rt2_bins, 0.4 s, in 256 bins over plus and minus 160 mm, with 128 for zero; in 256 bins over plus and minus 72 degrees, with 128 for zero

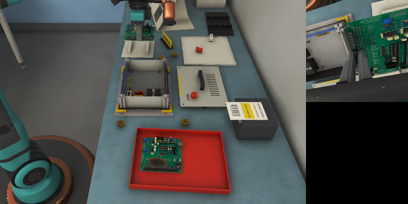R 430 413 140, -1 1 -100, -7 100 1, 7. Camera 582 -466 671, -8 70 -70, 99 11 0

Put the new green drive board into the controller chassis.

0 149 50 122 128 127 130 255
